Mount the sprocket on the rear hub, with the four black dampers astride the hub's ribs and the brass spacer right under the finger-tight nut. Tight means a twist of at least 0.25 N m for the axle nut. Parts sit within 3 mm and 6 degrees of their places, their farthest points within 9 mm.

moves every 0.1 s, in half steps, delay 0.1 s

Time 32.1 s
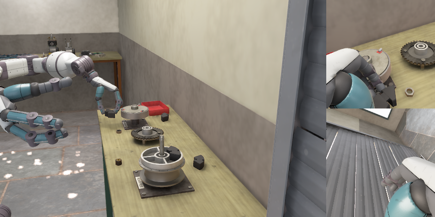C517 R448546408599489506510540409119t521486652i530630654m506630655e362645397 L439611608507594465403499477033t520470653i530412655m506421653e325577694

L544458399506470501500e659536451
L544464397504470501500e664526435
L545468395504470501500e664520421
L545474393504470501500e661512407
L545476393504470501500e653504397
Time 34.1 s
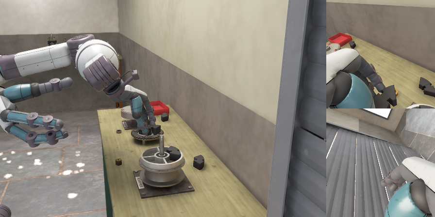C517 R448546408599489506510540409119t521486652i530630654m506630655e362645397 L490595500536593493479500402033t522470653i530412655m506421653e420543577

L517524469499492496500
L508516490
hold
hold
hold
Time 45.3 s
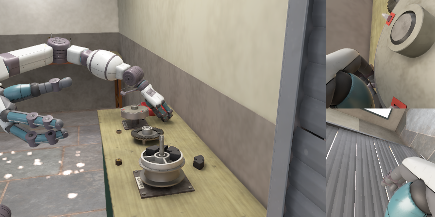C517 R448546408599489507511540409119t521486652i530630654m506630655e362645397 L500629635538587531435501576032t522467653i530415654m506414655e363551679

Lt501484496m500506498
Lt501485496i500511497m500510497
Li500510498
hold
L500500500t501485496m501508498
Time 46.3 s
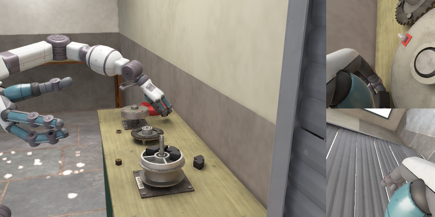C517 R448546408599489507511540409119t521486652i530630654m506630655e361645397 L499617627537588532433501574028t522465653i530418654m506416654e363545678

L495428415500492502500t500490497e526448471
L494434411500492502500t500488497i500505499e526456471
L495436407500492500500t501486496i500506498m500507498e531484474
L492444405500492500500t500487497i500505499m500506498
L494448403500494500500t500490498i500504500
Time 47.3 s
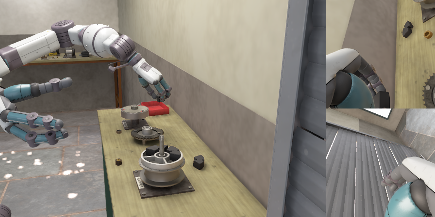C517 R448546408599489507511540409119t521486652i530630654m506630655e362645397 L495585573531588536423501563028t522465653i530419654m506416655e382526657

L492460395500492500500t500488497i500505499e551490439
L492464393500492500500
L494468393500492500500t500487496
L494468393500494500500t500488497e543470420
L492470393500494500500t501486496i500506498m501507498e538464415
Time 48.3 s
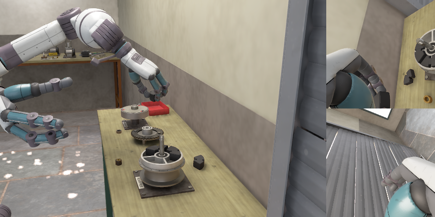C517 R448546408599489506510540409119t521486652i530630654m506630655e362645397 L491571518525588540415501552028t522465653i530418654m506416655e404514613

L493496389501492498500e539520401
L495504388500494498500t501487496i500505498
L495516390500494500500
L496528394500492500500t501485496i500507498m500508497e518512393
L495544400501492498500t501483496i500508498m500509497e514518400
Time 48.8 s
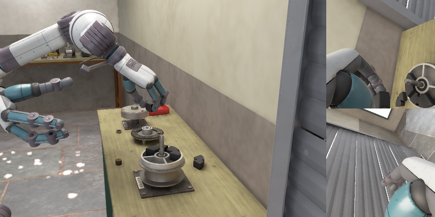C517 R448546408599489506510540409119t521486652i530630654m506630655e362645397 L489573488522588542411500546027t522465653i530419654m506416655e412518585

L497566418501494498500t501482495e522548417
L501586440500494498500i499509498m500509497e533592447
L505596470500494498500t501482495e538624477
L504590493500496498500t501484496i500508498e529612493
L502568501500496498500t501482495i500509498e518586500
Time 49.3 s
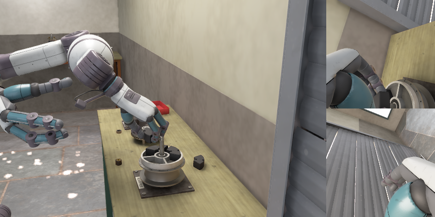C517 R448546408599489507511540409119t521486652i530630654m506630655e361645397 L490595475520588544408501540027t522465653i529419654m506416654e419541572

L500542502e511564504
L498520500e506536501
Lt500487497i500505499m500507498
Lt500488497
L500500502
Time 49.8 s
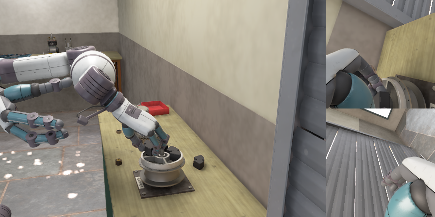C517 R448546408599489507511540409119t521486652i530630654m506630655e362645397 L490600475520588544408502539027t522465653i530419654m506416655e421550572

hold
L500500500
L500500498500496502500
L501502496503490503500
L503506495503484503500
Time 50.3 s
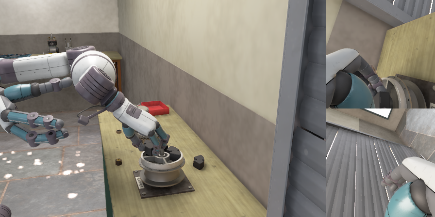C517 R448546408599489507511540409119t521486652i530630654m506630655e362645397 L490601475518588545407500536027t522465653i530419654m506416655e421550570

L503508495501484504500
L501512498500488502500
L502516500
L502520501502498500500
L500520500
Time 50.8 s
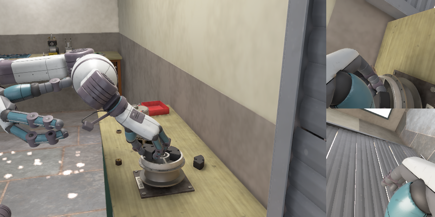C517 R448546408599489507511540409119t521486652i530630654m506630655e362645397 L490604475512588547404498528027t522465653i530419654m506416655e421552566

L500514498500500500500
hold
hold
hold
Lt500494499i500503499m500504499
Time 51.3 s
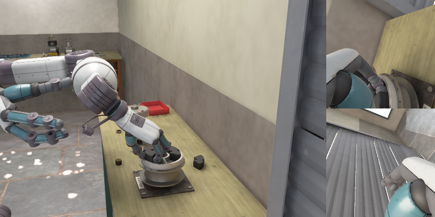C517 R448546408599489507511540409119t521486652i530630654m506630655e362645397 L490606474512587547404498528027t522465653i530419654m506416655e421553566

Lt500499500i500500501m500501500
Lt500501500i500499500m500499500
Li500499500
Lt500500499i500499500m500499500
Lt500501500i500498500m500499500
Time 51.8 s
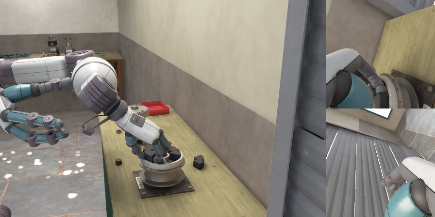C517 R448546408599489507511540409119t521486652i530630654m506630655e362645397 L490606474512588547404498528031t522467653i530417655m505415655e421553566

Lt500502500i500497500m500497500
Lt500502500
Lm500499500
Lm500501500
L500490500t500501500
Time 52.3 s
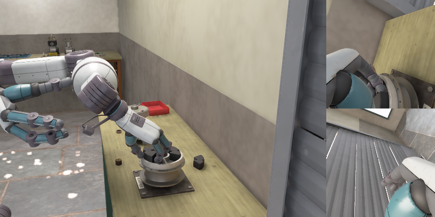C517 R448546408599489507511540409119t521486652i530630654m506630655e362645397 L490606474512587547404498528036t522469653i530414655m505413655e421553566

L500470500
L499460502496504501500e498474511
L497468505493512504500
L498480511489522507500t500497501i500504500m500504500
L499494513483528508500t500496501i500505500m500506500
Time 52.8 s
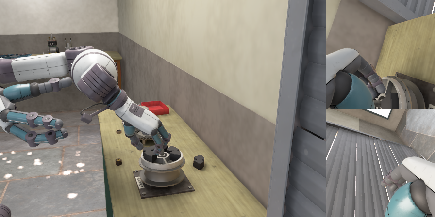C517 R448546408599489507511540409119t521486652i530630654m506630655e361645397 L489599475514590542407498536035t522470653i530415655m505414655e421550571

L499500515482530510500t500495500i500505500m500506500
L497502515482530510500t500494500i500504500m500505500
L497500513482532512500t500491498i500506499m500503499
L498502511483532514500t499499500i500502500
L501502512485532514500t499500500m500501500e498526546
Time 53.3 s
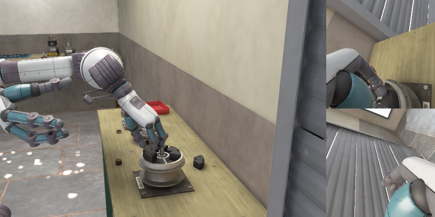C517 R448546408599489507511540409119t521486652i530630654m506630655e361645397 L489599478514596523421497562018t522460653i530423654m506421654e421557589

L501502512485532516500e497526540
L501500512485532516500e496530536
L501500512485530516500
L501504512488530517500
L502502510490528517500
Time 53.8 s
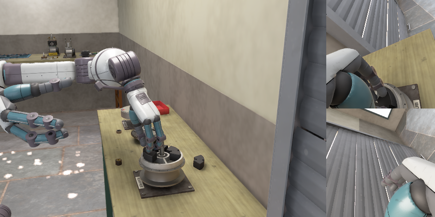C517 R448546408599489507511540409119t521486652i530630654m506630655e361645397 L489599480505600508443496582020t521462653i530422655m505422655e420565597

L501506506491524514500
L499514504494516510500
L499526502499508504500
L500532502500502502500
L500534500
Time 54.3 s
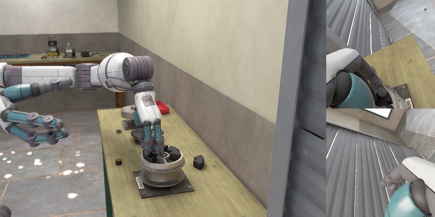C517 R448546408599489507511540409119t521486652i530630654m506630655e361645397 L488603481498600504455496589019t521462653i530423654m506422654e420571596

L500536502e499514504
L500540502e499512504
Li500496501m501498501
Lm501497501
Lt501500500i500495502
Lm500497501
L502526501i500495502m500497501
L503506503i501494502
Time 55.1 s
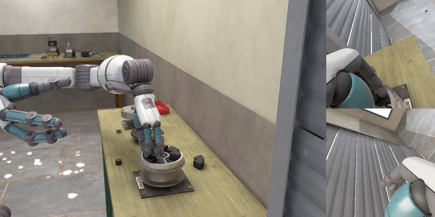C517 R447545408599489507511540409119t521486652i530630654m506630655e362646397 L488604481499600502455498589018t521462653i530424654m506423654e420572597

L503472503503494497500m500496501
L503430503498484490500i500494502e499454515
L503398503494476485500t500504500i500496500m500497500e495440524
L504396507492472483500t500507500i500496499m500495500e495442522
L511408510490470484500t500510500i500493499m500492500e494450520
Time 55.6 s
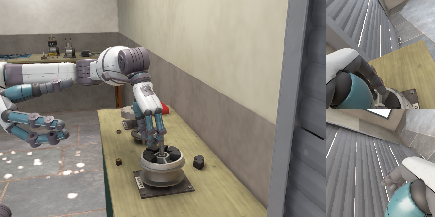C517 R448545408599489507511540409119t521486652i530630654m506630655e362645397 L489586482507600499441505581028t521465653i530416655m506417655e419561601

L520416516490468484500t500511500i500491500m500490500e493454522
L530424522489466486500t500512500i500490500m500489500e495460514
L541430527489466488500t500511500i500491500m500490500e493466514
L555448534489468490500t500507500e496474507
L570478543490468492500e497490507
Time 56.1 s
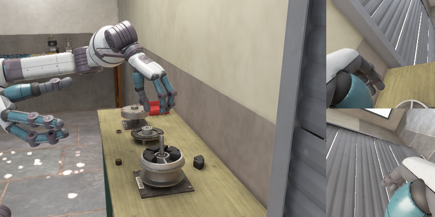C517 R448546408599489507511540409119t521486652i530630654m506630655e361646397 L498567487519598494423519560057t521480653i530404655m506403655e418551605

L577506548488466494500
L575536548489466498500
L570554543492464502500
L562568539493464504500
L555576532495466505500e507528484
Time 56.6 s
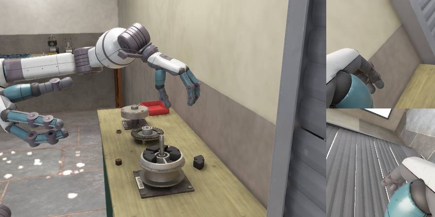C517 R448546408599489507511540409119t521486652i530630654m506630655e361645397 L517573499522597491408524531060t521482653i530402655m506401655e418557604

L550582529496466509500e507526476
L545582525499466513500e508524465
L538586520501466514500e510526455
L532590515501466514500e509528451
L525588511504468516500e508522445
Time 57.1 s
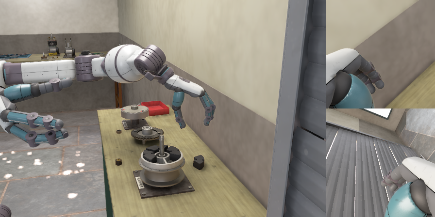C517 R448546408599489507511540409119t521486652i530630654m506630655e362645397 L529595506513599494401513500060t521482653i530402655m506401655e421564595

L519590510506468515500
L514586505506472515500
L509572502505478511500
L504552501504484507500
L502530500503492503500
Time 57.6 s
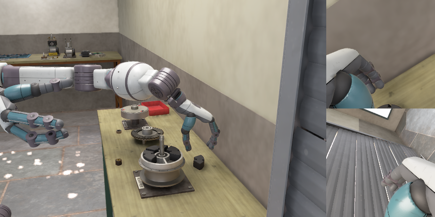C517 R448546408599489507511540409119t521486652i530630654m506630655e362645397 L533617508501600499404500474060t521482653i530402655m506401655e422570581

L500512500502498501500
hold
L500500498500500500500
hold
L500506498
L500518498
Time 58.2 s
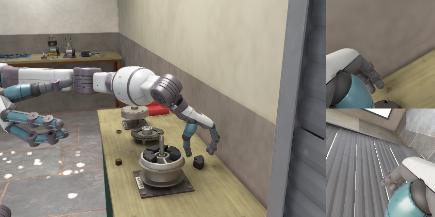C517 R448546408599489507511540409119t521486652i530630654m506630655e362645397 L533619508500600500404500473060t521482653i530402655m506401655e422571580

L499528496500502500500
L501532496e498510500
L500530498
L500524500
L500518500
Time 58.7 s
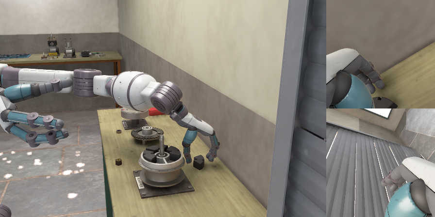C517 R448546408599489507511540409119t521486652i530630654m506630655e362645397 L533626508500600500404500473060t521482653i530402655m506401655e422574580

hold
hold
Lt500496500i500502500m500502500
Lt500493500i500506500m500506500
Lt500490500i500509500m500509500
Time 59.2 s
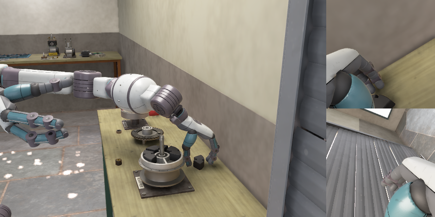C517 R448546408599489507511540409119t521486652i530630654m506630655e362645397 L533627508500600500404500473052t521477653i530406655m506405655e422575579

Lt500489500i500511500m500510500
Lt500490500i500511500m500511500
Lt500490500i500511500m500511500
Lt500503500i500506500m500500499
Li500506500
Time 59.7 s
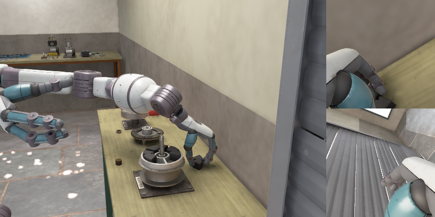C517 R448546408599489507511540409119t521486652i530630654m506630655e362645397 L533627508500600500404500473033t522470654i530420655m506414656e422575579

Lt500492498i500504499m500505498
Lt501482496i499508497m500509498
hold
Lt500486497m500508498
hold
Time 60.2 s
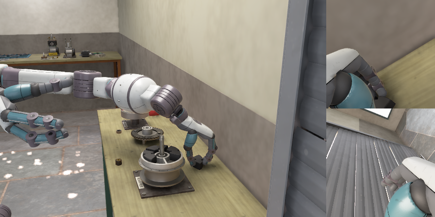C517 R448546408599489507511540409119t521486652i530630654m506630655e362645397 L533627508500600500404500473028t522467653i529424654m506414655e422575579

Lm500508498
hold
L500496500
L498478500500504500500
L497454497500512500500
L494424493500522500500
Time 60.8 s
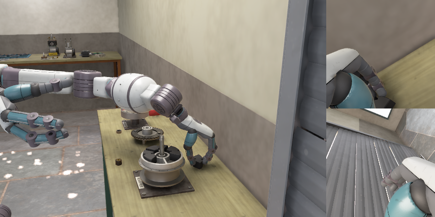C517 R448546408599489507511540409119t521486652i530630654m506630655e362645397 L533623507500600500403500477028t523467653i529425653m505414655e422573581

L489402488500530500500e500452525
L481396480498536500500t499486497m501509498e498450527
L473398473498538500500e501452520
L465406463500538500500t499484496i500506498m501509497
L461408458500538500500t499483495i500508497m501510496
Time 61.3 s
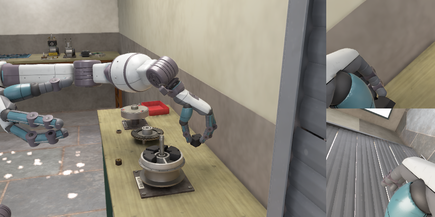C517 R448546408599489507511540409119t521486652i530630654m506630655e362646397 L528599502501600500400501506027t522467653i529425654m506414655e422561587

L456414451500538502500t499482495
L450424444499538502500
L442436435498538500500t498485496i500505499e499472494
L439448432500538500500t499483496i500506499
L434470427500538502500t499482495i500507498m500510497
